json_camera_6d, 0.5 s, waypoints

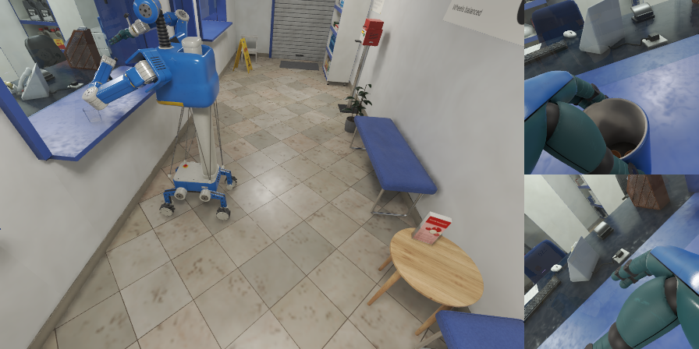R -972 -870 1531, -68 67 -28, -61 -30 74, 96, tips 15 -12 123, 21 106 124, 4 106 125. L -1072 -634 1635, -8 39 92, 100 4 7, 71, tips 15 -2 126, 22 -87 125, 4 -89 126. Base. Camera 1665, 4 -75 -66
{"right": {"position": [-0.972, -0.870, 1.531], "rotation": [-0.408, -0.674, -0.616, -0.606, -0.305, 0.735], "gripper": 0.096, "thumb": [0.015, -0.012, 0.123], "index": [0.021, 0.106, 0.124], "middle": [0.004, 0.106, 0.125]}, "left": {"position": [-1.072, -0.634, 1.635], "rotation": [0.014, -0.921, 0.389, 0.997, 0.044, 0.068], "gripper": 0.071, "thumb": [0.015, -0.002, 0.126], "index": [0.022, -0.087, 0.125], "middle": [0.004, -0.089, 0.126]}, "base": [0.000, 0.000, 0.000]}

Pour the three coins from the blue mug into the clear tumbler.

{"right": {"position": [-0.972, -0.870, 1.531], "rotation": [-0.407, -0.673, -0.617, -0.605, -0.307, 0.734], "gripper": 0.096, "thumb": [0.015, -0.012, 0.123], "index": [0.021, 0.106, 0.124], "middle": [0.004, 0.106, 0.125]}, "left": {"position": [-1.081, -0.589, 1.523], "rotation": [0.041, -0.837, 0.545, 0.990, 0.108, 0.092], "gripper": 0.056, "thumb": [0.016, -0.033, 0.126], "index": [0.020, -0.057, 0.121], "middle": [0.004, -0.071, 0.122]}, "base": [0.000, 0.000, 0.000]}
